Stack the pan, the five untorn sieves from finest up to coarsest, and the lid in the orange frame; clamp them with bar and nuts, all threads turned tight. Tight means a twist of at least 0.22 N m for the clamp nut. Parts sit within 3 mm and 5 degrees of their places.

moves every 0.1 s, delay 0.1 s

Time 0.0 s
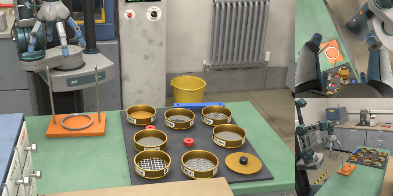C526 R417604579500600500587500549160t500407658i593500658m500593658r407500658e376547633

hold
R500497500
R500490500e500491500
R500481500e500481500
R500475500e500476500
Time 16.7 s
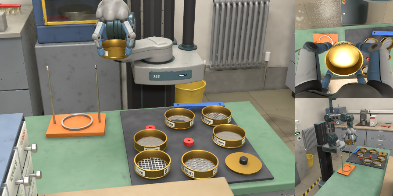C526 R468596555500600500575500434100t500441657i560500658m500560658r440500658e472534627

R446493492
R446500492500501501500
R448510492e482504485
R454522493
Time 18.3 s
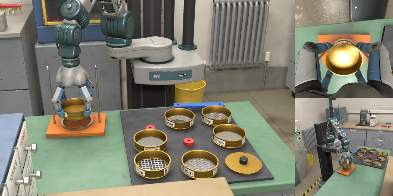C526 R434652550500600500574500433100t500441657i560500658m500560658r440500658e456543603

R500511500
hold
hold
hold
R501501500
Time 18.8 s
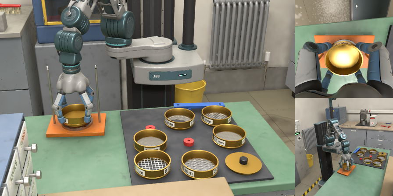C526 R434656550500600500574500433100t500441657i560500658m500560658r440500658e455544600

R502503501
R502504501
R501504500
R500505500
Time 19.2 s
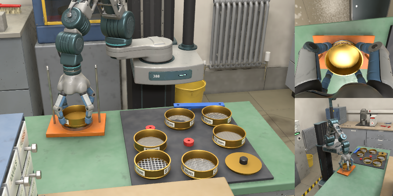C526 R434658550500600500574500433100t500441657i560500658m500560658r440500658e455545600

R500505500
R500503500
hold
hold
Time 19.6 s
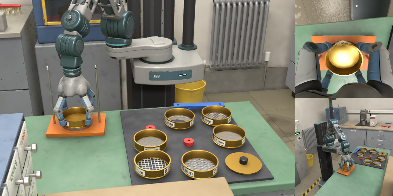C526 R434659550500600500574500433100t500441657i560500658m500560658r440500658e454545599

Rt500511499i483500498m500482498r517500498
Rt500503500i495500500m500495500r505500500
Rt500499500i501500500m500501500r499500500
R501497500t500497500i503500500m500503500r497500500
R500489500t500495500i505500500m500505500r495500500
R500478500500500500500t500482500i517500500m500517500r483500500e503495514
R500467501t500485500i515500500m500514500r485500500
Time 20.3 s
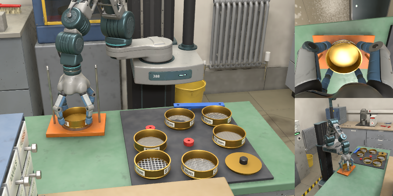C526 R434657550500600500574500433111t500435658i565500658m500565658r435500658e455545600

R500457501t500491500i510500500r490500500
R500450499t500499500
R500446499
R500444500
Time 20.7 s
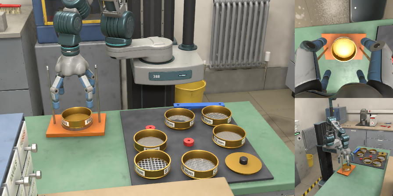C526 R434635550500600499574500433135t500423658i577500658m500577658r423500658e459539611

R500444500
R503445499
R508447498
R521454495
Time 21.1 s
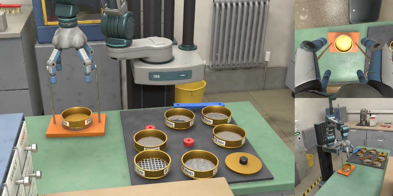C526 R435615550500600499574500433135t500423658i577500658m500577658r423500658e461537615

R536465492
R547480489
R553492488
R556498488e510499495
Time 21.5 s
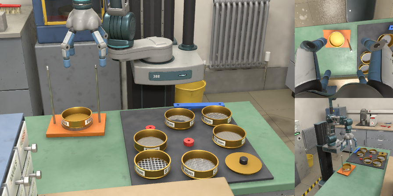C526 R450602546500600499574500432135t500423658i577500658m500577658r423500658e467535617

R556500488
R554500488
R555501487
R555502488
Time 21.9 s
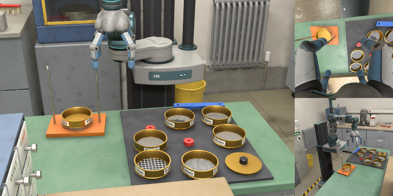C526 R476602540499600500574500432135t500423658i577500658m500577658r423500658e473535612

R555503489
R554506488
R554509487
R553513488
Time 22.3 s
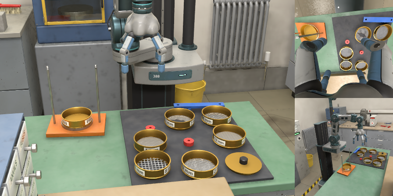C526 R496604536499600500574501432135t500423658i577500658m500577658r423500658e479535607

R553516489
R552519489
R550522488
R548525489
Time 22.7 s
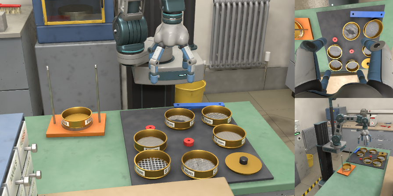C526 R518611531499600500574501432135t500423658i577500658m500577658r423500658e488536597

R547528490
R546529490
R546530490
R545531490e529516476
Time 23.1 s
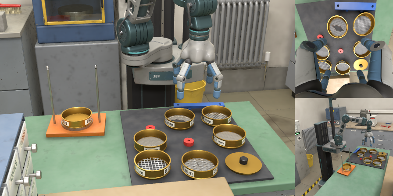C526 R538623527499600500574501433135t500423658i577500658m500577658r423500658e500539587

R545532490
R543533490
R541533491
R532534493
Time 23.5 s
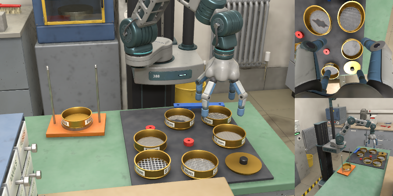C526 R556636523499600501574501433135t500423658i577500658m500577658r423500658e513546577

R521533495
R511528497
R504522498
R499513499
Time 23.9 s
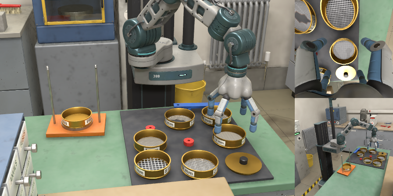C526 R565649521499600500574501433135t500423658i577500658m500577658r423500658e522553571

hold
hold
hold
hold
R500506500t500504500i497500500m500496500r503500500
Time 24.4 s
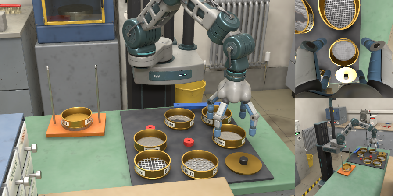C526 R564651521500600500574500433135t500423658i577500658m500577658r423500658e523554570

R500514500
R500519500t500504500i497500500m500495500r503500500
R500519500t500504500i496500500m500495500r504500500
R500517501t500504500m500495500
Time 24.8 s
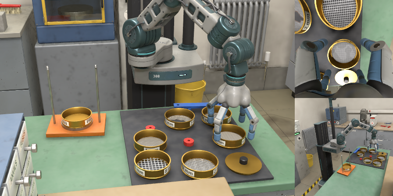C526 R565656521500600500574500433128t500427658i575500658m500573658r425500658e524556569

R500514500t500504500i496500500m500495500r504500500
R499508500t500504500i496500500m500495500r504500500
Rt500504500i496500500m500495500r504500500
Rt500504500i496500500m500495500r504500500
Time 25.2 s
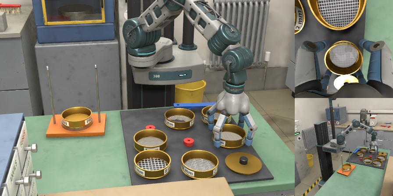C526 R564662521500600500574500433115t500432658i570500658m500567658r430500658e525558567

Rt500504500i496500500m500495500r504500500
Rt500504500i496500500m500495500r504500500
Rt500505500i496500500m500495500r504500500
Rt500505500i496500500m500495500r504500500
Rt500499500i496500500m500501500r504500500
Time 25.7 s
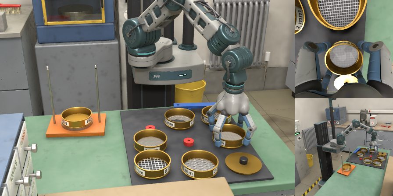C526 R564662521500600500574500433104t500438658i564500658m500561658r436500658e525558567

Rt500499500i496500500r504500500
Ri496500500r504500500
Ri501500500r504500500
Rt500503500i496500500m500496500
Rt500509499i486500499m500486499r513500499
Rt500515498i476500497m500476497r523500497
Rt500516498i474500496m500475496r526500496
R500493500
R500482500
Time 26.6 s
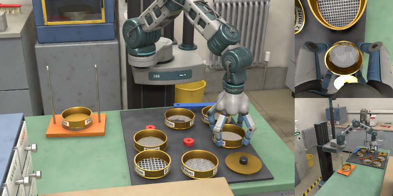C526 R564661521500600500574500433101t500440657i561500658m500560657r441500658e525558568

R497470501
R492460502
R481457504
R469458507
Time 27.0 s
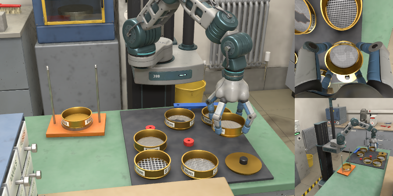C526 R562649521500600500574500433101t500440657i561500658m500560657r441500658e522553571

R458463509
R453469510
R450473511e461487523
R449474512
